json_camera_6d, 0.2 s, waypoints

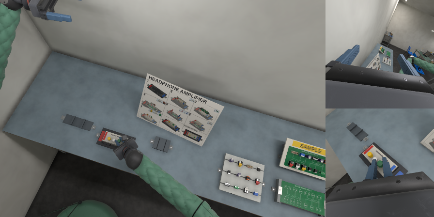R -232 170 1159, -52 -30 80, 78 -56 29, 17. L -308 -347 749, 99 15 7, -9 85 -52, 110. Camera 1230, 5 -39 -92
{"right": {"position": [-0.232, 0.170, 1.159], "rotation": [-0.357, -0.773, -0.524, 0.777, -0.557, 0.293], "gripper": 0.017}, "left": {"position": [-0.308, -0.347, 0.749], "rotation": [0.137, -0.506, -0.851, -0.088, 0.850, -0.520], "gripper": 0.110}}

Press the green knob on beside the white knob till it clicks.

{"right": {"position": [-0.233, 0.172, 1.164], "rotation": [-0.354, -0.770, -0.531, 0.777, -0.558, 0.292], "gripper": 0.008}, "left": {"position": [-0.308, -0.347, 0.749], "rotation": [0.136, -0.506, -0.852, -0.088, 0.850, -0.519], "gripper": 0.110}}
